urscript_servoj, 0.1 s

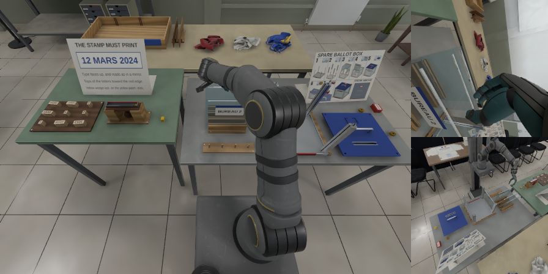R joints -8 34 15 82 -67 48 48, 620 64 316, 6 -50 -86, 100 1 7, 24, tips 13 21 105, 18 58 106, 3 57 106. Torso joints 579. Base. Head 0 56. Camera 11 159 819, 56 0 -83, 0 -100 0
servoj([-0.1331, 0.5932, 0.2584, 1.4373, -1.1614, 0.8412, 0.8409])
rq_move(179)
set_thumb([0.013, 0.021, 0.105])
set_index([0.018, 0.058, 0.106])
set_middle([0.003, 0.057, 0.106])
set_torso([0.579])
set_base([0.000, 0.000, 0.0000])
set_head([-0.0009, 0.9779])

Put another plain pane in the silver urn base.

servoj([-0.1330, 0.6001, 0.2579, 1.4304, -1.1611, 0.8411, 0.8396])
rq_move(180)
set_middle([0.003, 0.057, 0.105])
set_base([0.014, 0.000, -0.0007])
